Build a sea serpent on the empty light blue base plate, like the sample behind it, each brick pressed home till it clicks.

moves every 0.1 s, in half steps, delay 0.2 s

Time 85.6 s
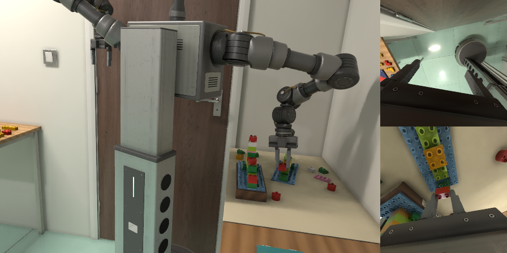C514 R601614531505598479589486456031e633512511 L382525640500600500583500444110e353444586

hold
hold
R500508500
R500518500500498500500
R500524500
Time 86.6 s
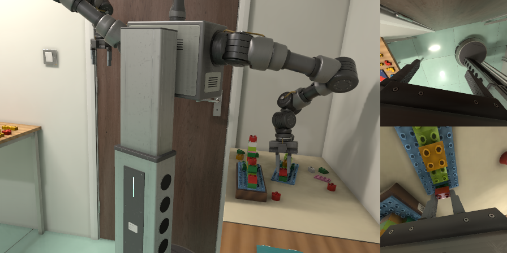C514 R601619531505598479589486457031e632515512 L382525640500600500583500444110e353444586

R507500503
R509500503499500504500
R509500503496500511500
R507502503493500519500
R505504503492500524500
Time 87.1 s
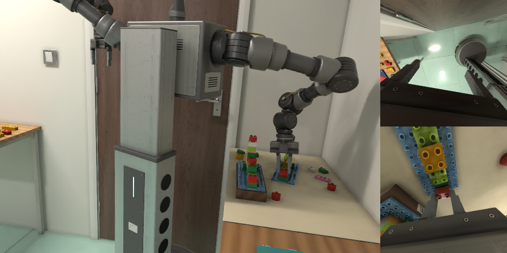C514 R602619531502597478590488457031e633514511 L382525640500600500583500444110e353444586

R504506501492500526500
R504510501495500517500
R502514500497500509500
R502518500
R502520500
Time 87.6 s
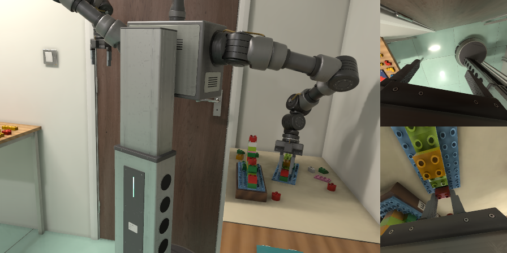C514 R603620532487595472591500458031e633514511 L382526640500600500583500444110e353444586

hold
hold
hold
R502510500
R502504500502500500511
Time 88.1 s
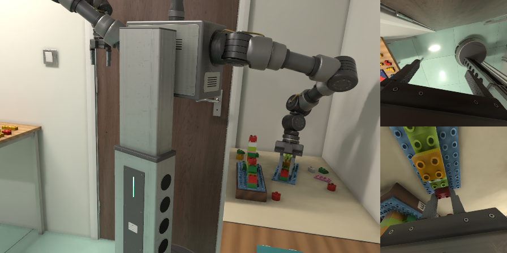C514 R603620532487595472591500458031e633514511 L382526640500600500583500444110e353444586

R502502500
hold
hold
R498496498
R498476498
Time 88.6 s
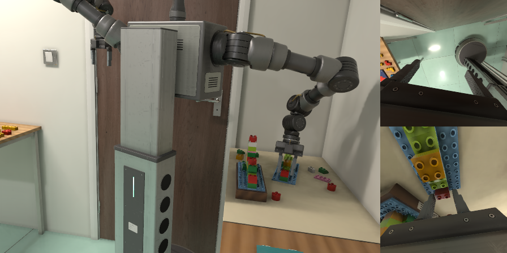C514 R603621532486595472591501458042e633514511 L382525640500600500583500444110e353444586

R497454494e504468485
R485442470496498501500
R468446442494498503500
R456466416492496503500
R450486405492496503500
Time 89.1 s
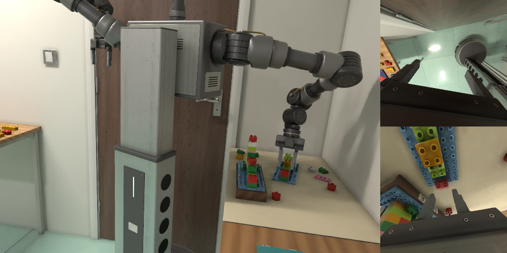C514 R599610524486594470591500459042e633508505 L382526641500600500583500444110e353444586

R450502403490496504500
R450510403490496504500
R450518405490496504500
R451524409492496503500
R459526424494496503500
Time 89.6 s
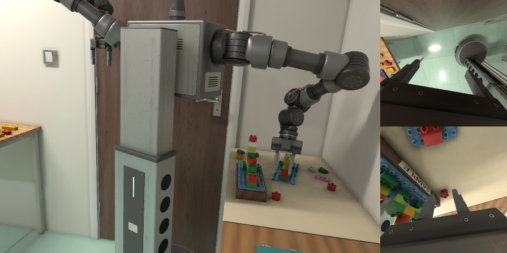C514 R589611503485592464592500462042e631511492 L382525640500600500583500444110e353444586

R470524442496498503500e487522468
R485514468
R494506487
hold
hold
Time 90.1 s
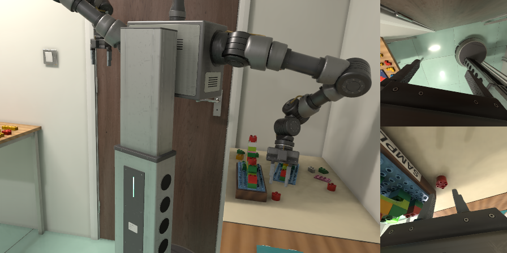C514 R582615491484591461593500463042e628515486 L382525640500600500583500444110e353444586

hold
R500514502500510500500
R498528502500518500500
R498540502500520500500
R498542502500516500500
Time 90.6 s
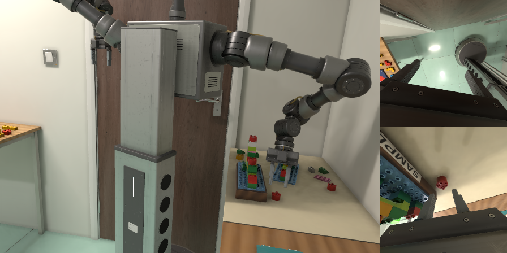C514 R582618491482591462591500458042e628516485 L382525640500600500583500444110e353444586

R500540502500510500500e496522501
R500532500e494522499
R500520498
hold
hold
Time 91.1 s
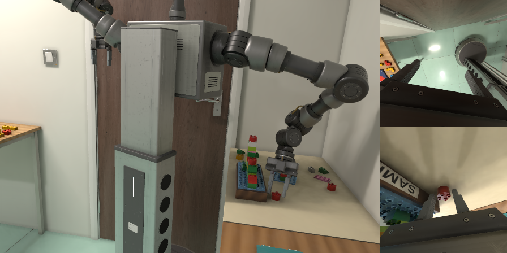C514 R582626491479591463587500451042e627520486 L382525640500600500583500444110e353444586

R500498500500500500460
hold
hold
hold
hold
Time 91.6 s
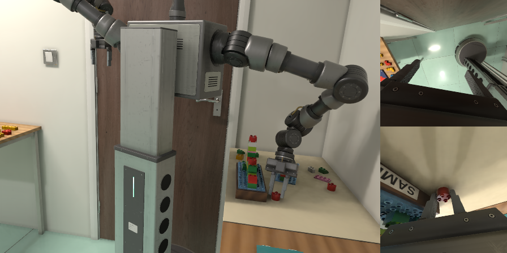C514 R582626491479591463587500451031e627520486 L382525640500600500583500444110e353444586

hold
R500472502502502500500
R504442510502506500500
R518424538506518499500
R533428566508532501500
R547440590512542502500
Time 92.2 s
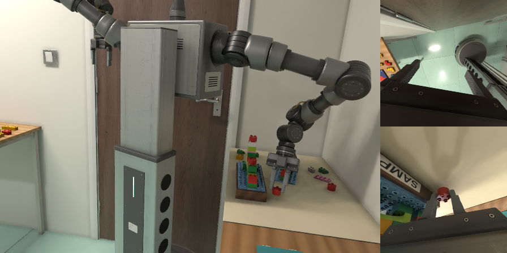C514 R583617494478591466585501447031e627514481 L382525640500600500583500444110e353444586

R553454603513546504500
R558462610513548506500
R557466612511550508500
R556468610510550511500
R556472610508548513500
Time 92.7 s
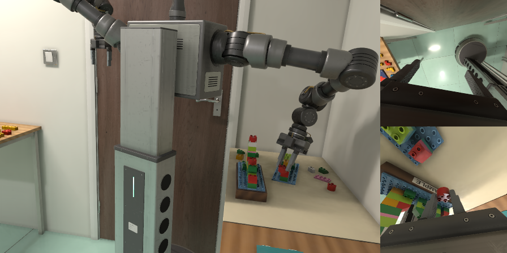C514 R597605521464592488555511417031e627507478 L382525640500600500583500444110e353444586

R558482610508546513500e517498544
R558492610506542513500
R549506591504532512500
R538514571503520508500
R521514539503510504500
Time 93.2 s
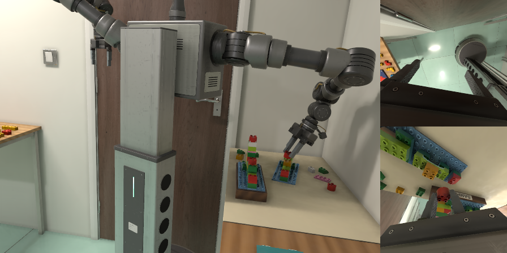C514 R609602544453588506525519405031e630507489 L382525640500600500583500444110e353444586

R508506515
hold
hold
hold
R500508500
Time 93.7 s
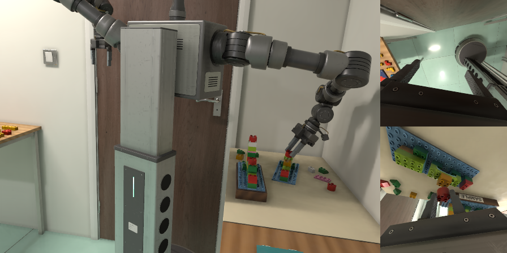C514 R611604549452587509520521404031e631509493 L382525640500600500583500444110e353444586

R502518500
R500524498
R500522498
R500516498
R500510500
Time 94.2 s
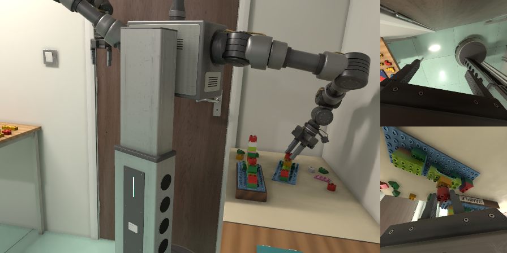C514 R611608549452587509521521404031e631511494 L382525640500600500583500444110e353444586

R500506502
R499502504498500498500
R497500507
R497500509496498499500
R499500506489500496500
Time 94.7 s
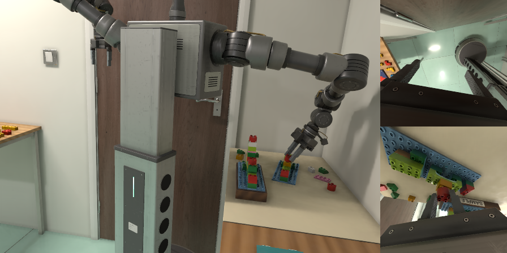C514 R611609550453588508521520404031e631511495 L382525640500600500583500444110e353444586

R499500506481500493500
R497502507476500492500
R499504506476500492500
R498510502483500495500
R500514500489500496500
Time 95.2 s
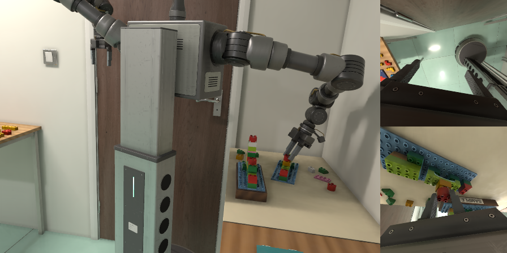C514 R611609551457590495521505402031e632512504 L382525640500600500583500444110e353444586

R500518500
R500518500
R500518500
hold
hold
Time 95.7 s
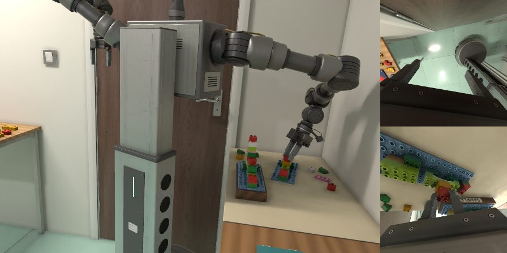C514 R611610551459590490521499402031e633513508 L382526640500600500583500444110e353444586

hold
R500508500
R500502500502500500510
hold
hold
hold
